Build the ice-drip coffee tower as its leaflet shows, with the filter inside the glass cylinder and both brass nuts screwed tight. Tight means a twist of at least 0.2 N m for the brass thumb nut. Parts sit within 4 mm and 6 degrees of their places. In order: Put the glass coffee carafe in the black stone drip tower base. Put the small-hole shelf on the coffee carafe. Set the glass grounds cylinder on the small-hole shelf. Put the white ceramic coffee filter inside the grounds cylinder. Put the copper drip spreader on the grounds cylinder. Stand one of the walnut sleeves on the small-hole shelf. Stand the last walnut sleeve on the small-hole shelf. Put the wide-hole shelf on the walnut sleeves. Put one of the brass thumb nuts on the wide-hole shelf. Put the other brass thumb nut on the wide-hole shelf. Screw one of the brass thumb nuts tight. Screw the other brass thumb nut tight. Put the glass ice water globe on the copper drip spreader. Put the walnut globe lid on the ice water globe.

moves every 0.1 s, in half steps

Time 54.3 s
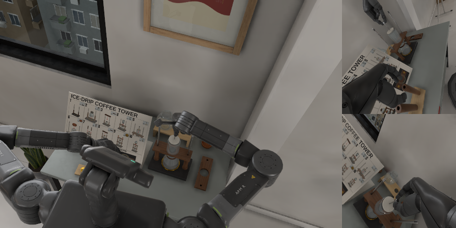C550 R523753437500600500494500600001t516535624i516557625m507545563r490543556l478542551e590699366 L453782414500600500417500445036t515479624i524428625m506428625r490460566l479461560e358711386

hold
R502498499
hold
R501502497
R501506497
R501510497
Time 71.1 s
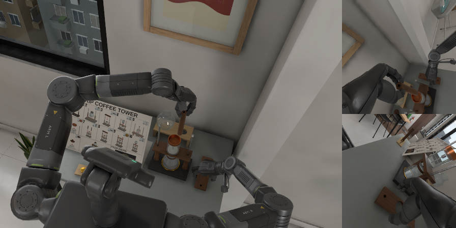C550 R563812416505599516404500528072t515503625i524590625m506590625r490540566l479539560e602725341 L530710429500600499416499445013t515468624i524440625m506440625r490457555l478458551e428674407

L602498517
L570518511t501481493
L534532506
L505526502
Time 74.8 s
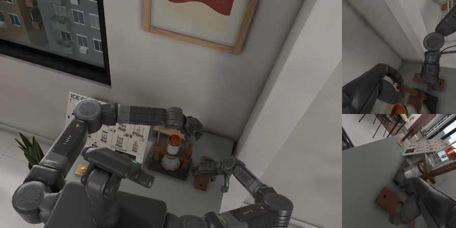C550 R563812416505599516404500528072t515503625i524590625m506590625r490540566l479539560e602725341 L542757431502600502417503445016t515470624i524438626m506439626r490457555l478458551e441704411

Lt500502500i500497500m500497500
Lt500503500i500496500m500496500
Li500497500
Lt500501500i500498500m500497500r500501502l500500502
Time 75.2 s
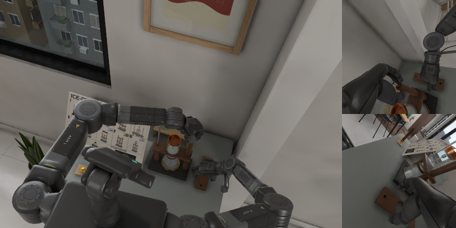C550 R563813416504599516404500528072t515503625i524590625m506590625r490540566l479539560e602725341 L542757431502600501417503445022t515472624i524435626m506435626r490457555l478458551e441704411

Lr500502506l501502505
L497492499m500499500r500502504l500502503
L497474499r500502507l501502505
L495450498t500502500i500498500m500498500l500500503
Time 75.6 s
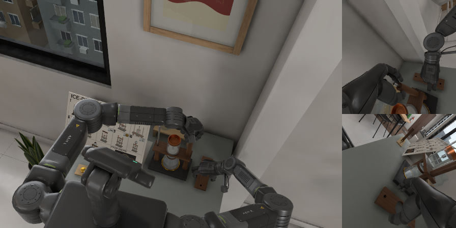C550 R563813416504599516404500528072t515503625i524590625m506590625r490540566l479539560e602725341 L542756431502600501417503445024t515473624i524434626m506433626r490459561l478460555e441703411

L485422496t500506500i500494500m500494500r500501505
L469406495l500500502
L436412491l501501502e444452507
L405434488e415456512
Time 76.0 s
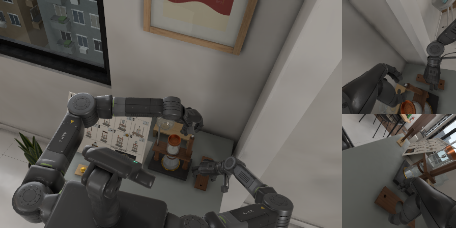C550 R563813416504599516404500528072t515503625i524590625m506590625r490540566l479539560e602725341 L537741431502600502417503445035t515478624i524428626m506427626r490460566l478461559e436696412

L382460486498500501500
L373480486
L372494484
L371504482
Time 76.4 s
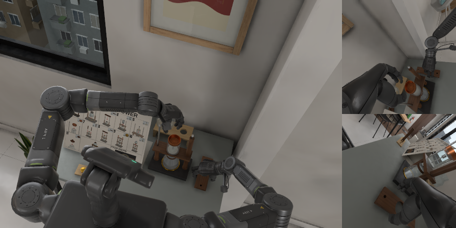C550 R563812416505599516404500528072t515503625i524590625m506590625r490540566l479539560e602725341 L515735428502600501417503445036t515479624i524428626m506427626r490460566l479461559e414692413

L371514482e379508485
L372520484e380510476
L375526485499500503500
L374532483
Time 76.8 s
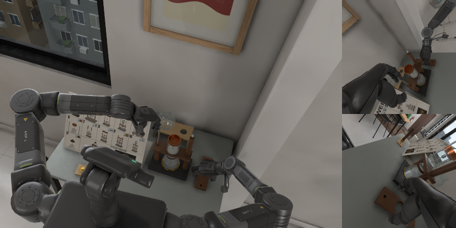C550 R563813416504599516404500528072t515503625i524590625m506590625r490540566l479539560e602725341 L492739424502600502417503445036t515479624i524428626m506427626r490460566l479461559e391694408

L377536484
L377542484
L381548484
L384554485496500502500e400526426
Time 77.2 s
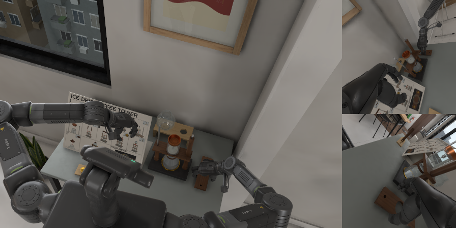C550 R563813416504599516404500528072t515503625i524590625m506590625r490540566l479539560e602725341 L469746421501600501417502445036t515479624i524428626m506427626r490460566l479461559e370701397

L389562487e411524423
L396570486
L404580486
L414588488501500502500
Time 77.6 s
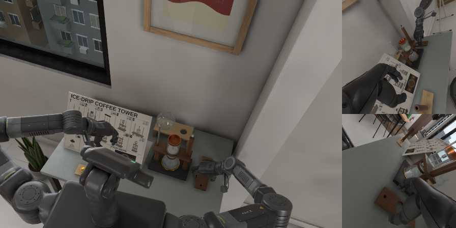C550 R563812416505599516404500528072t515503625i524590625m506590625r490540566l479539560e602725341 L450759418501600500417501445036t515479624i524428626m506427626r490460566l479461559e354706382

L431600491
L451600495
L471584496
L488560497
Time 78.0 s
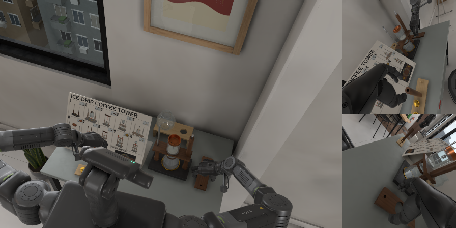C550 R563812416505599516404500528072t515503625i524590625m506590625r490540566l479539560e602725341 L439777417500600500417500445036t515479624i524428626m506427626r490460566l479461559e349711374

L497532499
hold
hold
L499498498
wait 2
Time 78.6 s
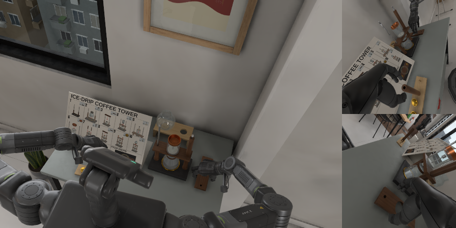C550 R563812416505599516404500528072t515503625i524590625m506590625r490540566l479539560e602725341 L439781417500600500417500445036t515479624i524428626m506427626r490460566l479461559e349712374

hold
L502498499
hold
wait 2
L500510500
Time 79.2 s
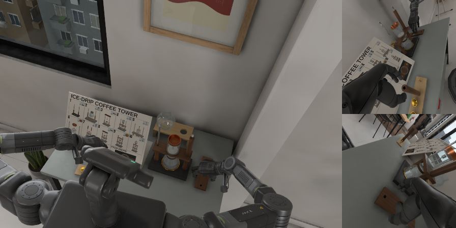C550 R563812416505599516404500528072t515503625i524590625m506590625r490540566l479539560e602725341 L439781417500600500417500445036t515479624i524428626m506427626r490460566l479461559e349712374

L500522500498502501500t500497500i500503500m500503500
L500532500t501493499i499504499m500504499
L500530500t500497500i500502500e506506508
L499526498m500501500e505504506
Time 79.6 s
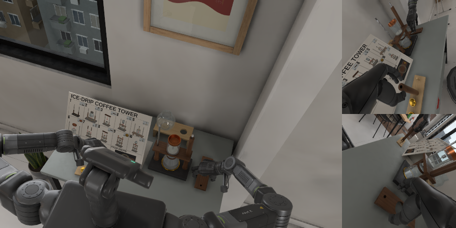C550 R563812416505599516404500528072t515503625i524590625m506590625r490540566l479539560e602725341 L439787417500600499416499446028t515474624i524431625m506431625r490460566l479461559e350714375

L499520498e504502505
L499514498t500501500
hold
hold
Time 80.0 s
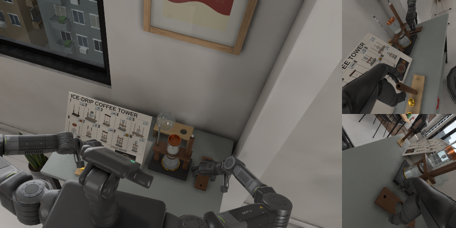C550 R563812416505599516404500528072t515503625i524590625m506590625r490540566l479539560e602725341 L439790417500600500416500446030t515475624i524430626m506430626r490460566l479461559e351714376

Lt500497500i500504500m500503500
Lt500495500i500506500m500506500
Li500506500
Lt500496500i500506500m500506500
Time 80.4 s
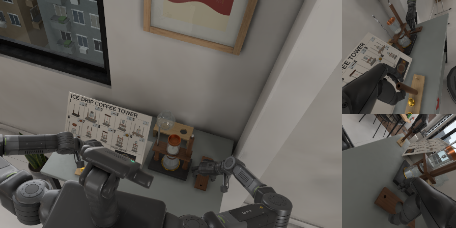C550 R563812416505599516404500528072t515503625i524590625m506590625r490540566l479539560e602725341 L439790417500600500416500446021t515472624i524435626m506435626r490460566l479461559e351714376

Lt500496500i500506500m500506500
Li500507500m500506500
Lt500501500i500507499m500501499
Lt500494498i499503498m500503498
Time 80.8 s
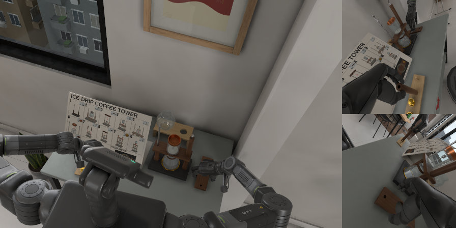C550 R563812416505599516404500528072t515503625i524590625m506590625r490540566l479539560e602725341 L439790417500600500416500446016t515472625i525442626m506440626r490460566l479461559e351714376

Lt501485496i498504498m500505497r500499498l500500498
Lt502482495i498504498m500507497r500500497
L500494500t502485496i499506498l501500497
L500476500i499507498r500500497
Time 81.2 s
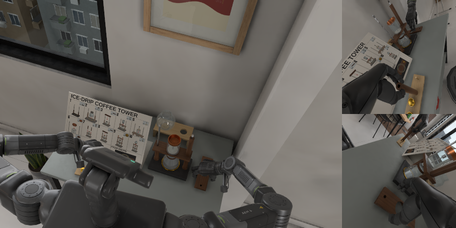C550 R563812416505599516404500528072t515503625i524590625m506590625r490540566l479539560e602725341 L439790417500600499416499445014t515469624i524441626m507440625r490460564l479461557e351714376

L500454500r500500497l501499497
L502432499t501485495r500500497
L503418501
L511400504i498508497m499508497r500500497l500500498
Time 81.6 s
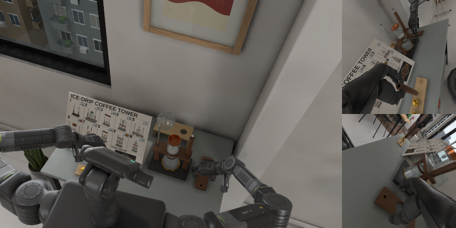C550 R563812416505599516404500528072t515503625i524590625m506590625r490540566l479539560e602725341 L440777417500600500416500445013t515469624i524441626m507440625r490460560l479460554e349711374

L519388506l500500498
L533382508500500500500t501484495r500499497l500500498
L542384513t502484495l500499498e525464537
L555388518e536458551
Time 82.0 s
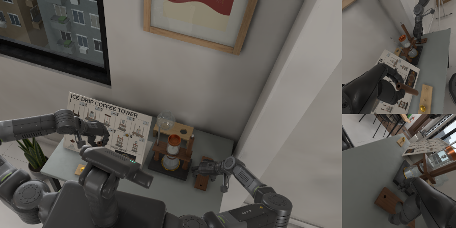C550 R563812416505599516404500528072t515503625i524590625m506590625r490540566l479539560e602725341 L446755419500600500416500445013t515469624i524441625m506440625r490459557l479459552e351705378

L561390521
L569400524r499499499l500499499
L574402524
L582406527
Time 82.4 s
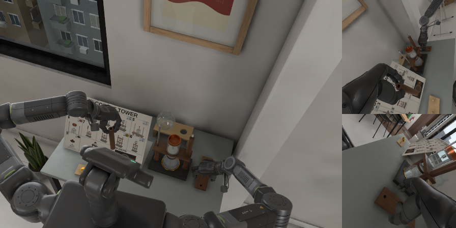C550 R563812416505599516404500528072t515503625i524590625m506590625r490540566l479539560e602725341 L459737424500600500416499445013t515469624i524441625m506440625r490459556l478458551e361697390

L584412526t501484495r500498499
L588416531e588446553
L591420531
L595426532
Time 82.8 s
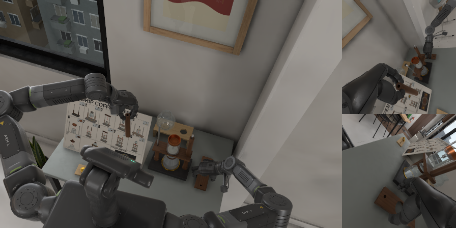C550 R563813416505599516404500528072t515503625i524590625m506590625r490540566l479539560e602725341 L473723430500600499416499445013t515469624i524441625m506440625r490457556l478458550e377688400

L597432531
L602438533
L603448534
L603468534t502483495m500509496
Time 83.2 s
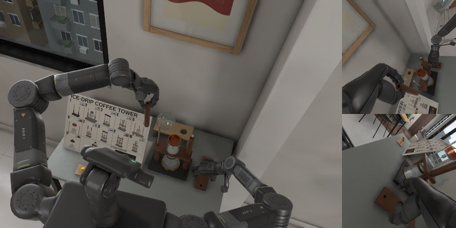C550 R563813416505599516404500528072t515503625i524590625m506590625r490540566l479539560e602725341 L495711438499600499416499445013t515469624i524441625m506440625r490457555l478458550e397681407

L594492532t502481494i498509497m500510496e597486513
L562516523i498510497e564500509
L528530511
L504526503
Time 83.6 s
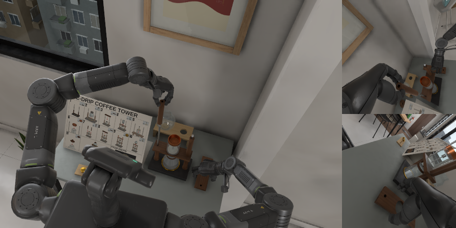C550 R564813416504599516404500528072t515503625i524590625m506590625r490540566l479539560e602725341 L506713442499600499416499445013t515469624i524441626m506440625r490457555l478458550e411681410

hold
hold
hold
hold
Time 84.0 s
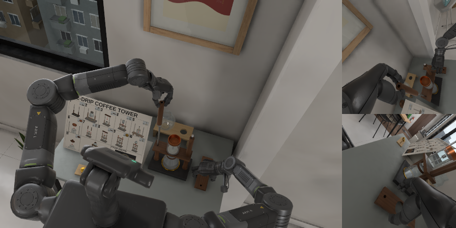C550 R563813416505599516404500528072t515503625i524590625m506590625r490540566l479539560e602725341 L506715442500600500416500445013t515469624i524441626m506440625r490457555l478458550e411681410

L499500498
L502502499
L502506499
L502508499
